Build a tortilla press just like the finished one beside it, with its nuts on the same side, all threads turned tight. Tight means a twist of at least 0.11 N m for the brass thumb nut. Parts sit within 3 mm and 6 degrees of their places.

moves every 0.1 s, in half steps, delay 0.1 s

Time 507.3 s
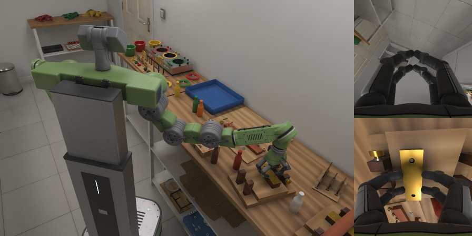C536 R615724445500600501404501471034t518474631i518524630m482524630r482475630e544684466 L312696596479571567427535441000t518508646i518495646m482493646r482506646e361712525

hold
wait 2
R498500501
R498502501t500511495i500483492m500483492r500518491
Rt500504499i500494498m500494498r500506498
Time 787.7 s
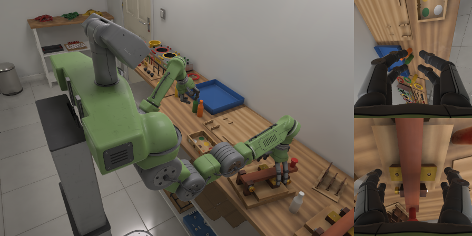C536 R615716445500600500467500594126t518426647i518574646m482574646r482426647e548662405 L524682539534588533415543471023t518520647i518481646m482481647r482519647e459674476

R501528497
R499528498
R498526497
R498520497
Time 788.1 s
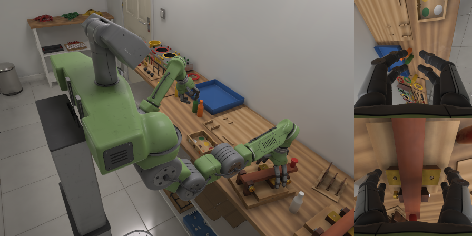C536 R615723445500600499468500595126t518426647i518574646m482574646r482426647e548664406 L524682539534588533415543471023t518520647i518481646m482481647r482519647e459674476

R497510499
hold
hold
Rt500503500i500497500m500497500r500503500
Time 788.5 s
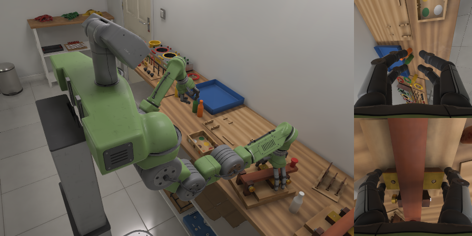C536 R615725445500600500468500595126t518426647i518574646m482574646r482426647e548665406 L524682539534588533415543471023t518520647i518481646m482481647r482519647e459674476

Rt500505500i500494500m500494500r500509500
R498498497500502500500t500505500r500507500
Rt500504500i500495500m500495500
Rt500503500i500495500m500495500r500503500
Rt500503500i500500501m500499500
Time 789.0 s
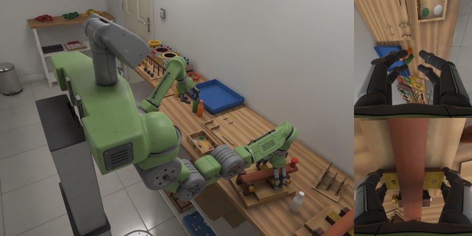C536 R615725445500600500469500595120t518433647i518568646m482568646r482433647e548665406 L524682539534588533415543471023t518520647i518481646m482481647r482519647e459674476

Rt500503500i500501500r500499500
Rt500512503i500478504m500479504r500520504
Rt500526503i500455501m500455501r500542501
R497498499t500539501i500438495m500437495r500559495
